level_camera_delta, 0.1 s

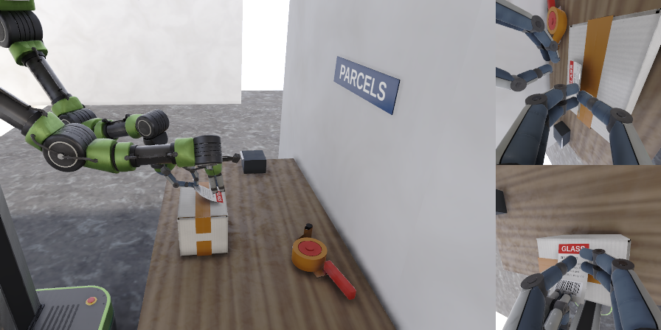R -83 526 942, 11 93 36, 18 34 -92, 4, tips 0 -11 145, 12 10 146, -12 10 146. L -168 533 969, 71 70 10, -69 71 -9, 0, tips 0 6 144, 12 -7 146, -12 -6 146. Base. Camera 744, 1 43 90, 100 -3 0

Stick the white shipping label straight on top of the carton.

R495516536500500500501t500500500i500500500m500501500 L489522498500500501500t500493497i500506497m500508496 B500500500
